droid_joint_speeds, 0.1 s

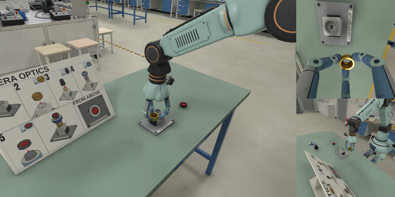R joints -20 28 86 -4 56 -151, 503 188 106, 1 1 -100, -99 12 -1, 29, tips 0 -19 146, 21 12 146, -21 12 146. Torso joints 219. Base. Camera 9 485 551, 74 -40 -54, -45 -89 5

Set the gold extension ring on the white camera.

[0.31, 0.17, -0.46, 0.13, 0.21, -0.70, 0.90, 0.000, 0.000, 0.000, 0.000, 0.000, 0.000, 0.000, 0.000, 0.000, 0.000, 0.000, 0.000, 0.00]
